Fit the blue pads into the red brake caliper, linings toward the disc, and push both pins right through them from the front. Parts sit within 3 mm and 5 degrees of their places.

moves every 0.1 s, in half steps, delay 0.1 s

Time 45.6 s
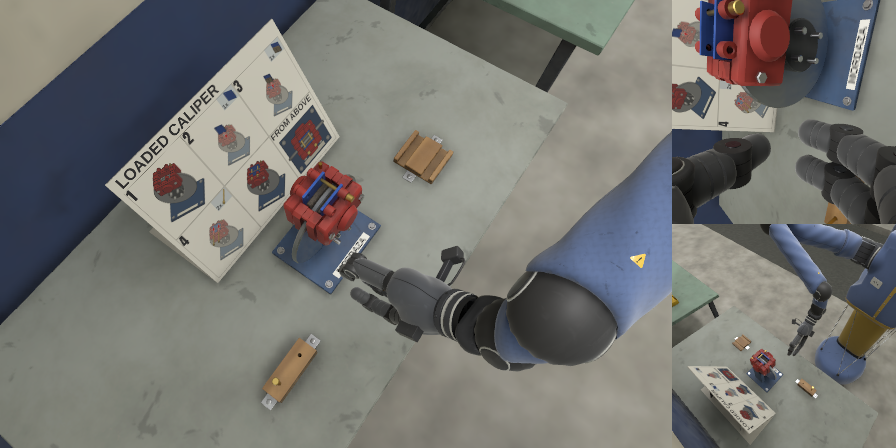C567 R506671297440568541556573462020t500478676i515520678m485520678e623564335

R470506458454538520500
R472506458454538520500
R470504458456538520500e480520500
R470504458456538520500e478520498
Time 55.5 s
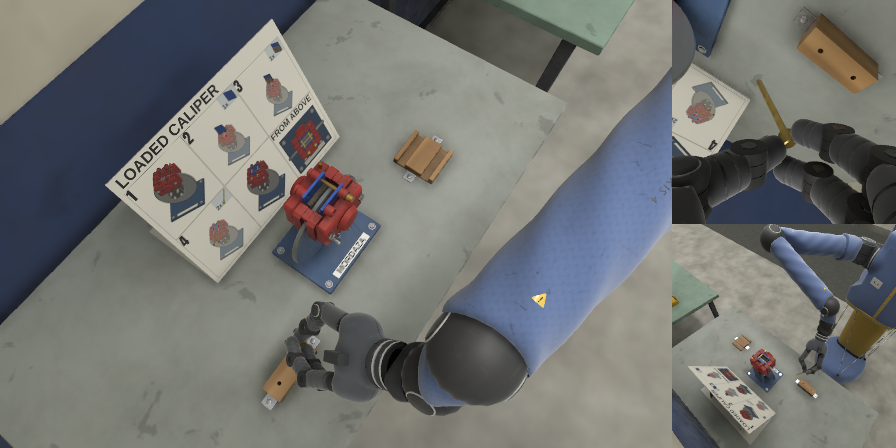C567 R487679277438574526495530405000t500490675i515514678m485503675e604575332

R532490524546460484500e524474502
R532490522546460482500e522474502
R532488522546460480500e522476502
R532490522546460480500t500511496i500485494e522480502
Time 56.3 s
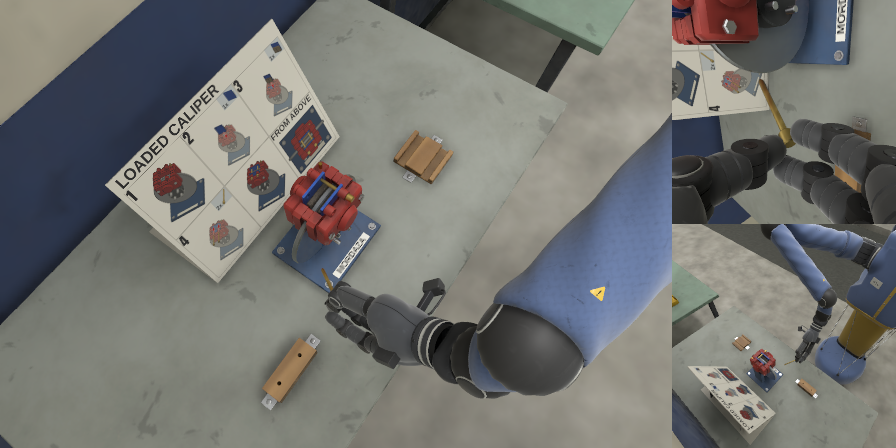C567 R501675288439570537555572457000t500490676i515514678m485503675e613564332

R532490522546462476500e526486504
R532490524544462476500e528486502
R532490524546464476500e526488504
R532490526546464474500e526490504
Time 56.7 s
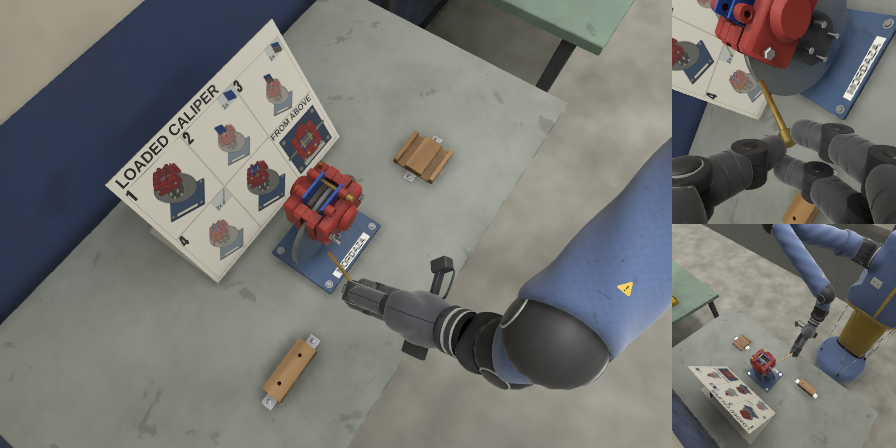C567 R508674294439567543574567500000t500490676i515514678m485503675e617560332

R532490528544464474500e536492506
R534488538542466474500
R534488546538472478500
R524490546526482484500
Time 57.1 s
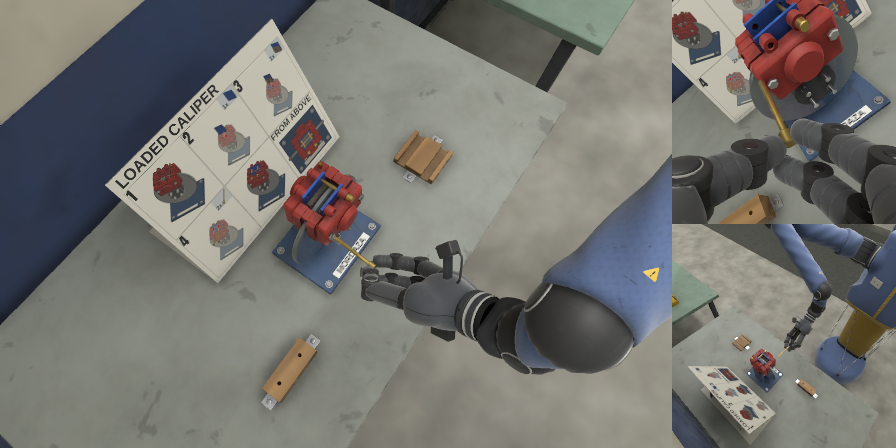C567 R515672302440564548580547538000t500490676i515514678m485503675e624558333

R514492542512490492500t500511495i500484493m500495498
R504494524504496498500
hold
hold
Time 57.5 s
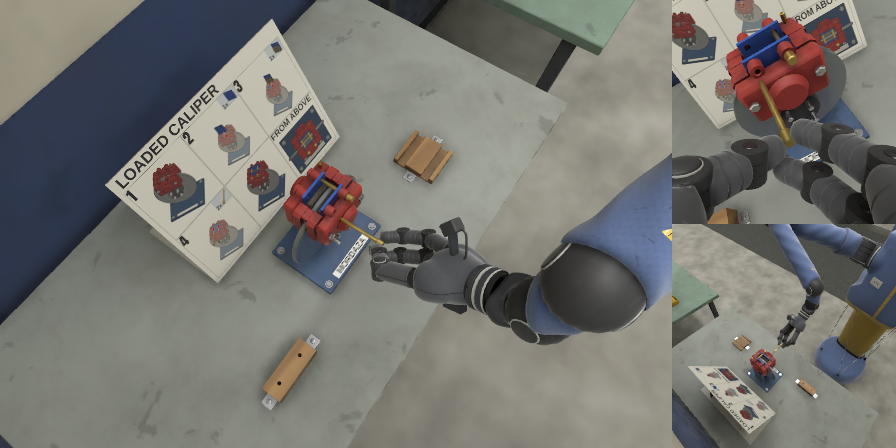C567 R517671310440563549579539548000t500490676i515514678m485502675e636560336

hold
hold
hold
R494498502500502500500
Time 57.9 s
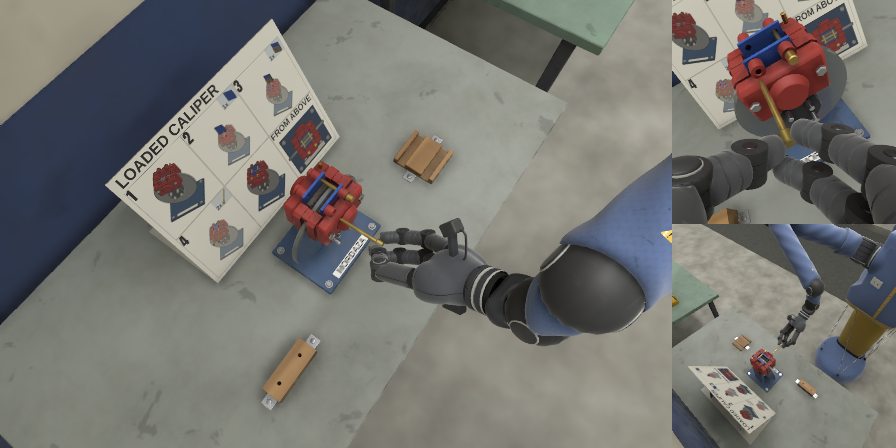C567 R517671310440563549579539547000t500490676i515514678m485502675e636561336

R486498506500504498500e486494496
R484496506500504498500
R486496504
R488496506
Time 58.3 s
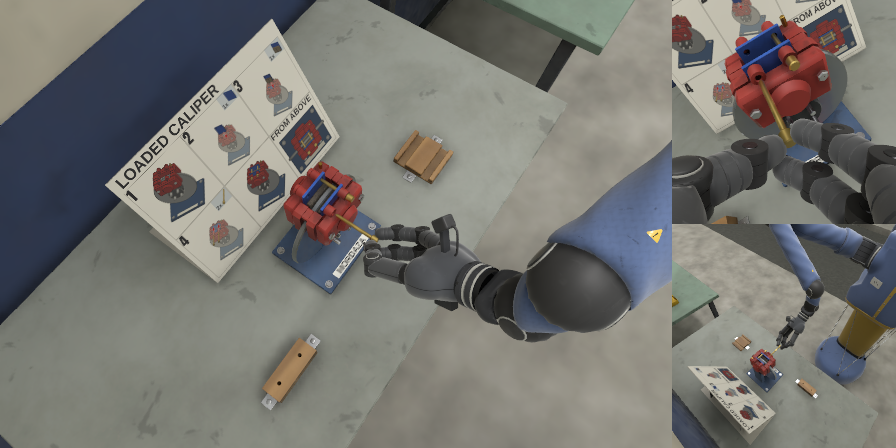C567 R515671312441563550580538546000t500490676i515514678m485502675e633559335

R488496508
R484496508
R478498510
R472498516
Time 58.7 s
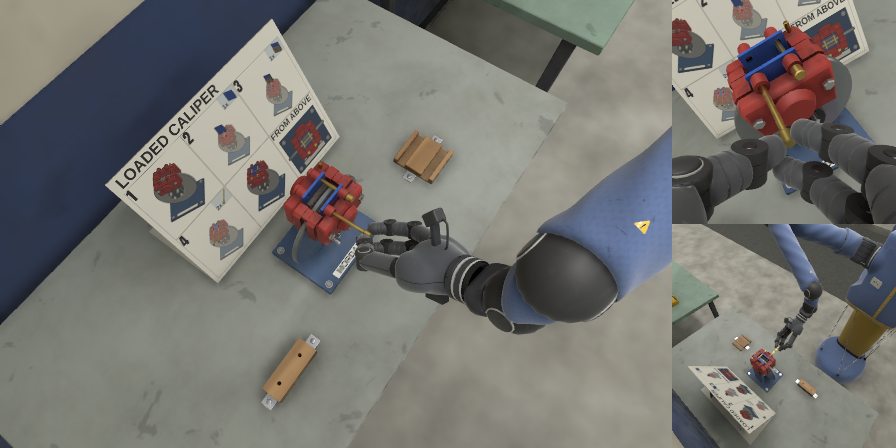C567 R511671314441563550580538546000t500490676i515514678m485502675e632560335

R470496518
R472496516e502510504
R478496512e504508504
R488496506e506508504
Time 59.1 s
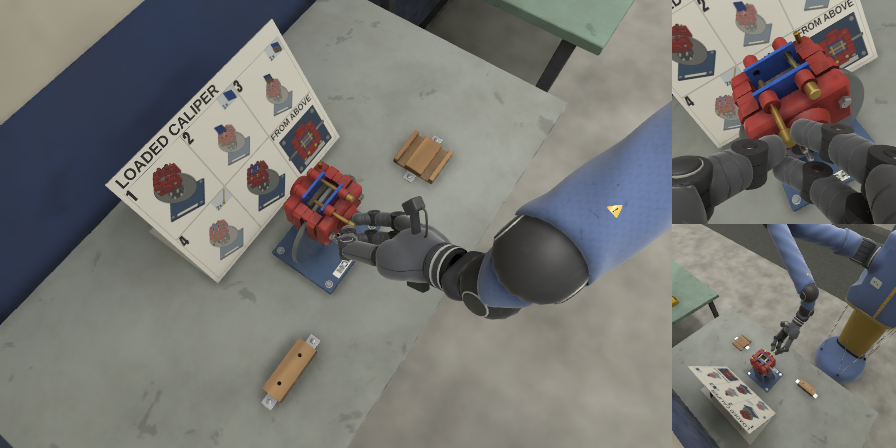C567 R505671318442563550581538546000t500490676i515514678m485502675e630561336

hold
hold
hold
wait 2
R498498496
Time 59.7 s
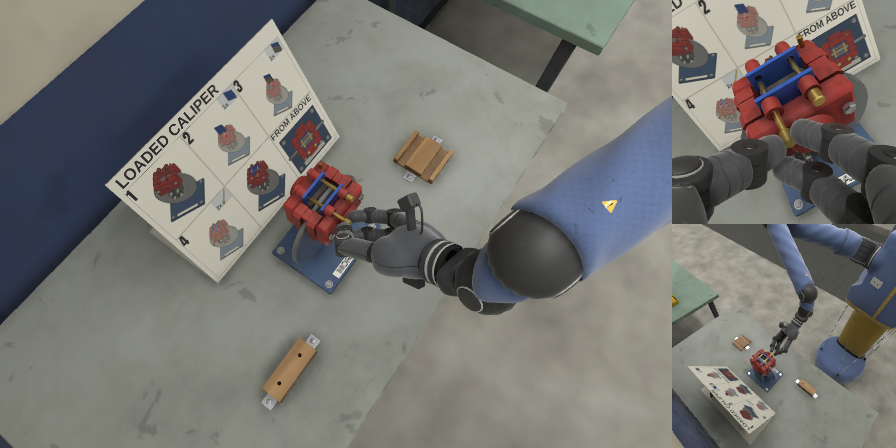C567 R504671319441563550580538546000t500490676i515514678m485502675e630561336

R494498498
R490496502
R492496502i500483492
R494496502t500508497i500487495m500497499
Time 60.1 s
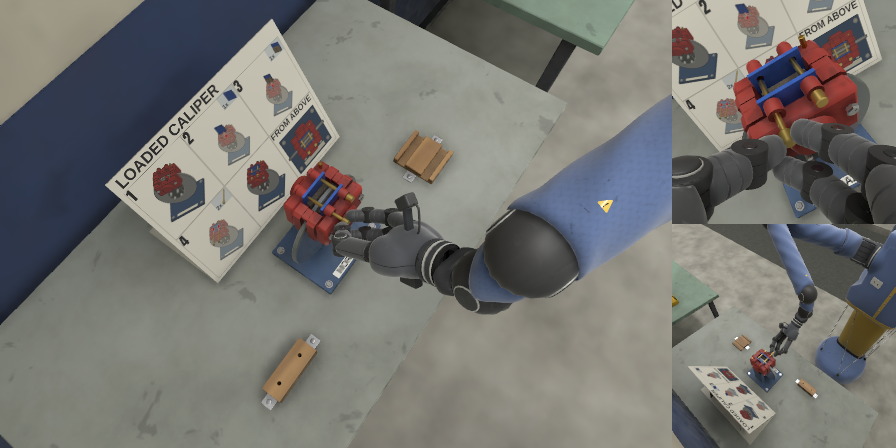C567 R503671319441563550580538546000t500490676i515514678m485502675e630561336

Rt500503499i500496499m500499500
Rt500499500i500501500m500501500
Rt500498500i500502500m500502500
Rt500497500i500503500m500503500
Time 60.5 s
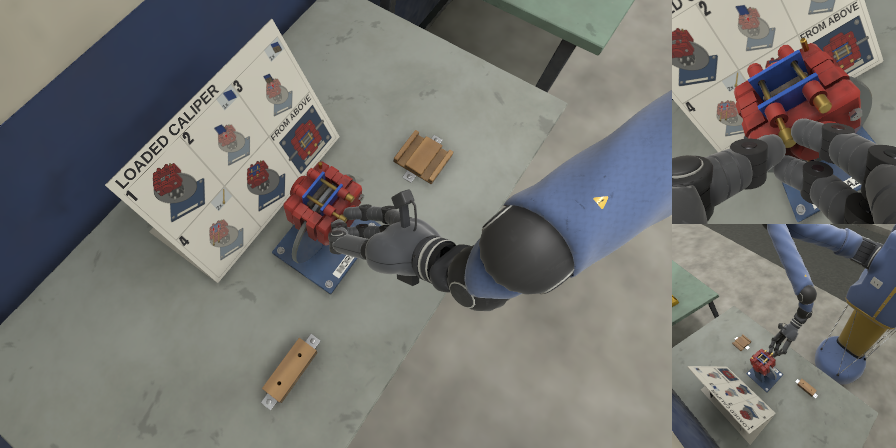C567 R502671320441563550580538546000t500489676i515515679m485503676e630562336

Rt500496500i500504500m500505500
Rt500491500i500508500m500513502
Ri500505500m500513502
Ri500501500m500511502
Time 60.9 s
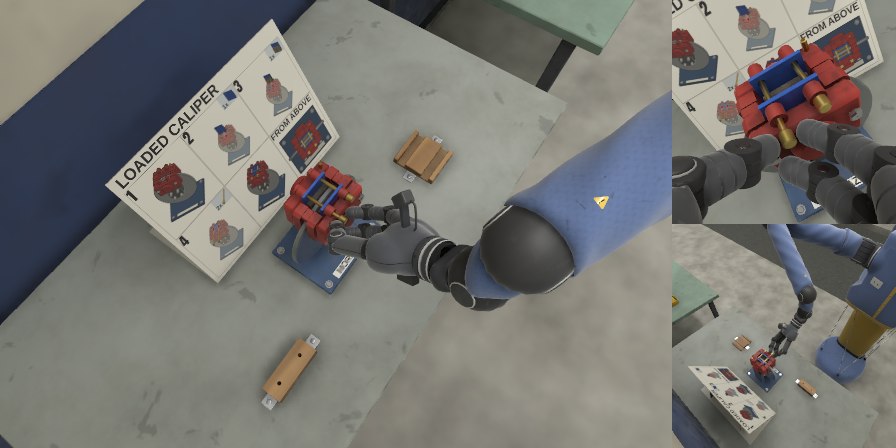C567 R502671320441563550580538546008t500484676i515520678m485509676e630562336

hold
Rt500499500
hold
Rm500501500
R508496490
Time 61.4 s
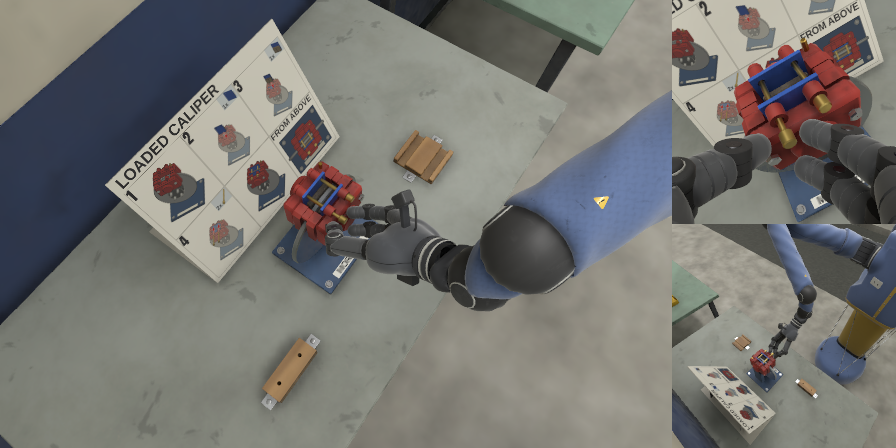C567 R502671320441563550580538546020t500478676i515521678m485520678e630562336

R516498484
R520498476
R516500468
R502502468
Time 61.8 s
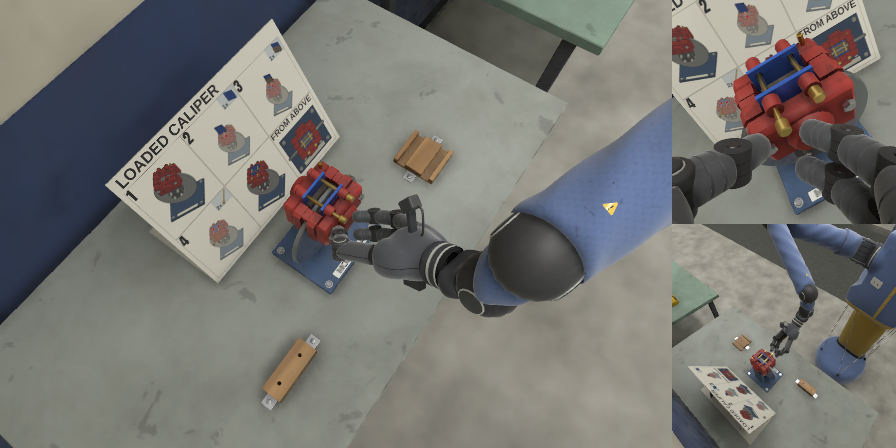C567 R505671318441563550580538546020t500478676i515521678m485520678e630561336

R490504472e472496494
R488502484
R490496496
R492490504
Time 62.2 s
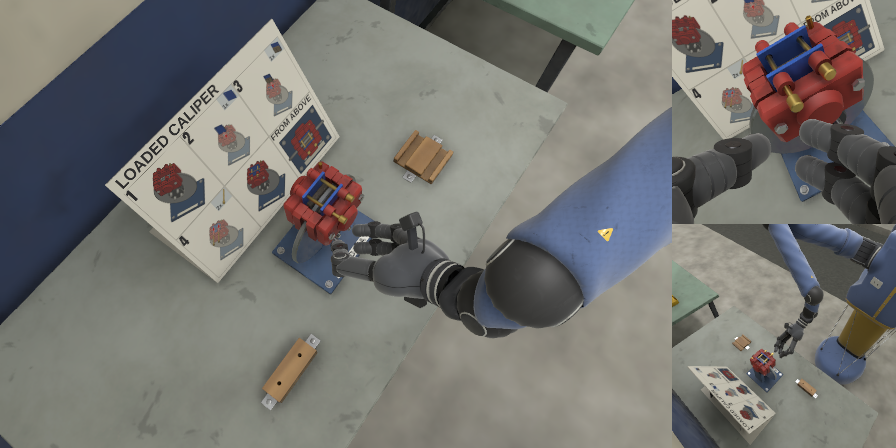C567 R504672313441563551580538546020t500478676i515521678m485520678e624560334

R490486506
R486488506
R484492508
R484496508
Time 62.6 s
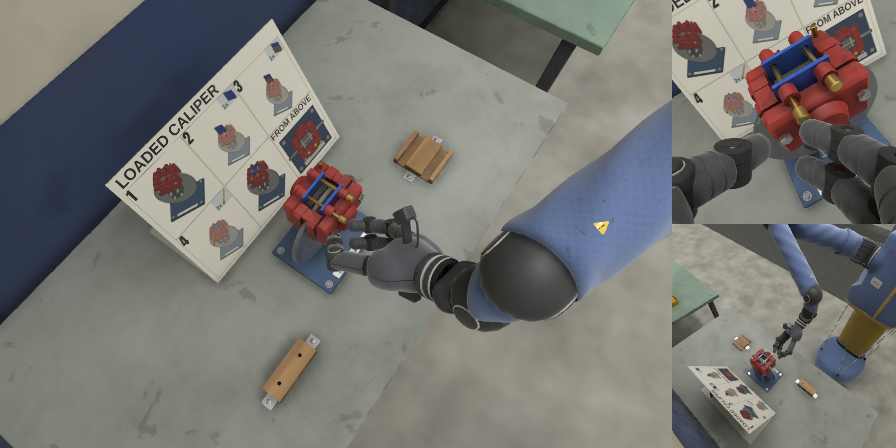C567 R502670314441563551580538546020t500478676i515521678m485520678e624559334

R486496506
R492496502
hold
hold
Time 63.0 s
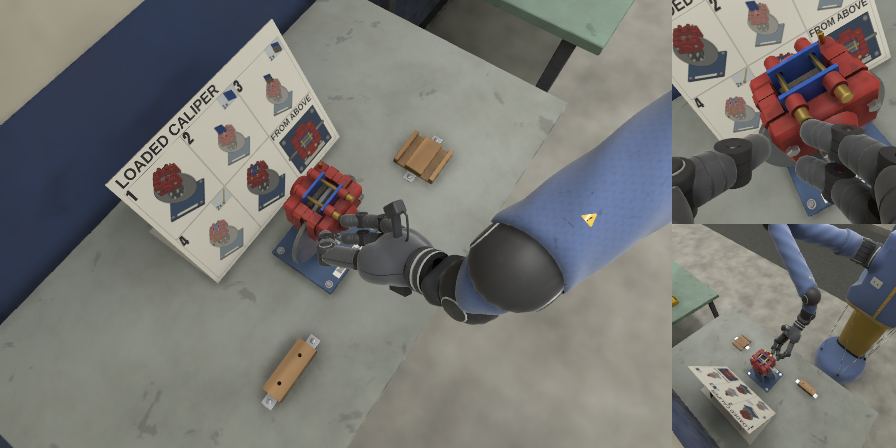C567 R500670316442563551581538545020t500478676i515522678m485520678e624560334

Ri500498499
hold
hold
hold
Ri500497500
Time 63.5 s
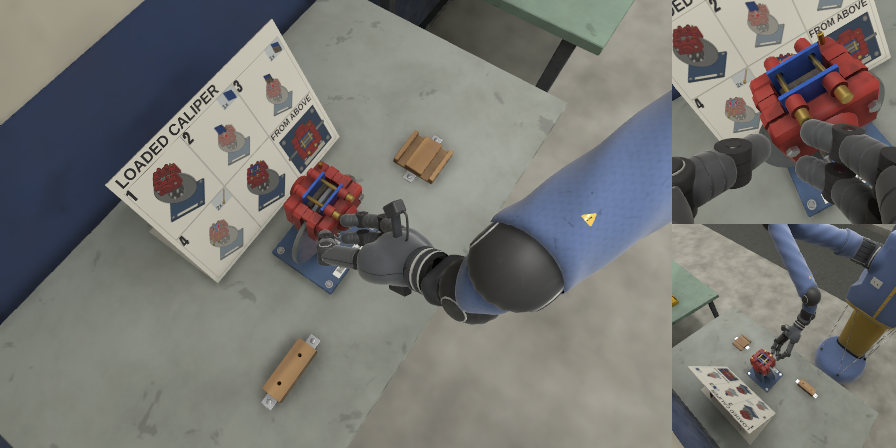C567 R500670316442563551581538545020t500478676i515522678m485520678e624560334

hold
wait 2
R498498498i500497499
R502498496t500495500i500501499m500505500
R516494486t500490500i500508499m500510500
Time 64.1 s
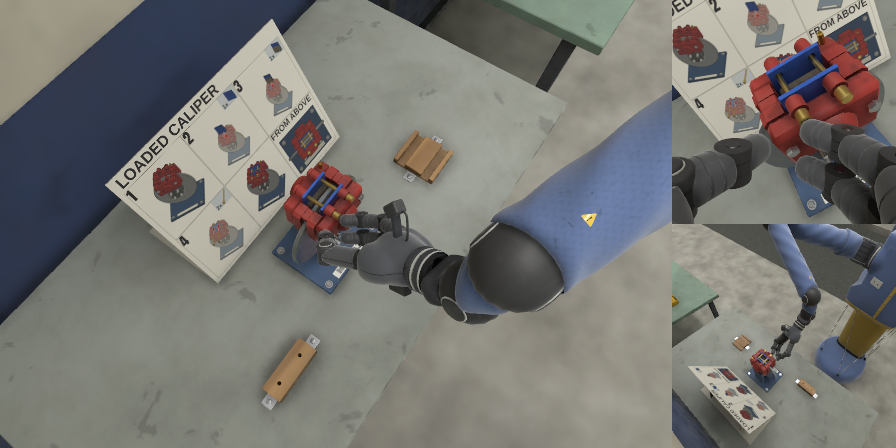C567 R500670316442563551581538545020t500478676i515521678m485520678e624560334

R534488472498498498500i500510500e522488500
R548472462494500490500
R550458460488500484500
R542438464484500478500
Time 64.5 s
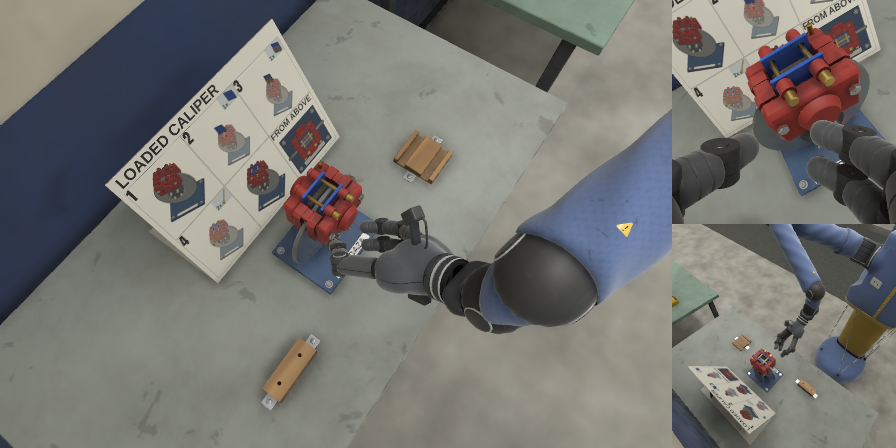C567 R507667311444567548582536545039t500469676i515530678m485530678e626556333

R534428474482500474500e538438478
R526424480484500476500e534438476
R520430482486500478500
R514442486490500484500
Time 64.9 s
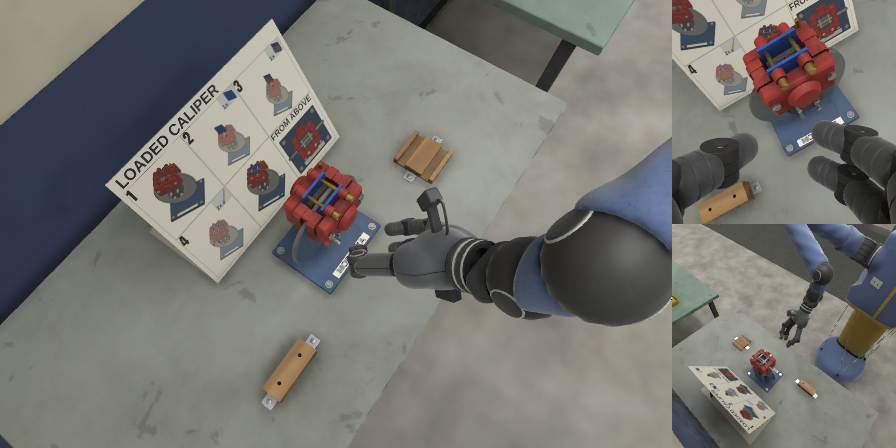C567 R515654306455580540587528541040t500468676i515530678m485530678e633543329

R510456490494500490500
R506474492
hold
hold
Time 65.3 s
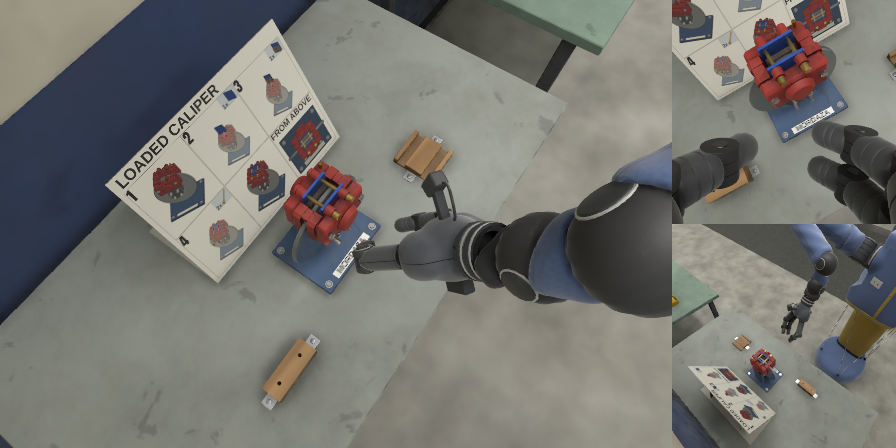C567 R517646304460584537588525540040t500468676i515530678m485530678e637538326

hold
hold
hold
hold
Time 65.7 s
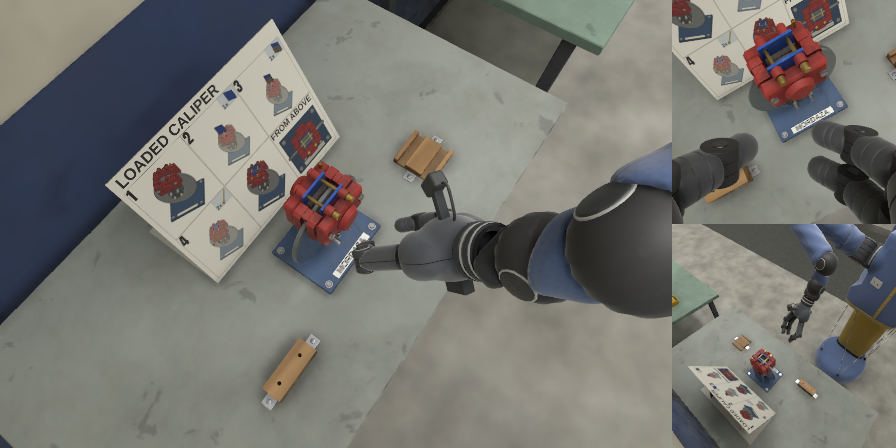C567 R517646304460584537588524540040t500468676i515530678m485530678e636537326

hold
hold
hold
hold
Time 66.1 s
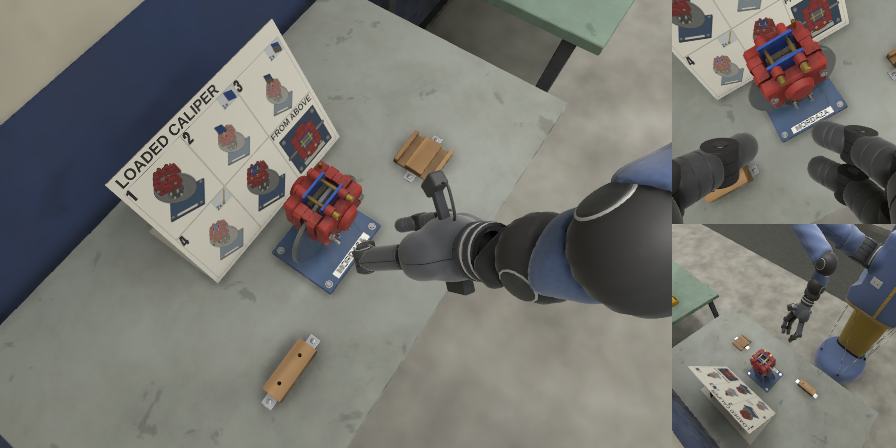C567 R517646304460584537588524540040t500468676i515530678m485530678e636537326

done
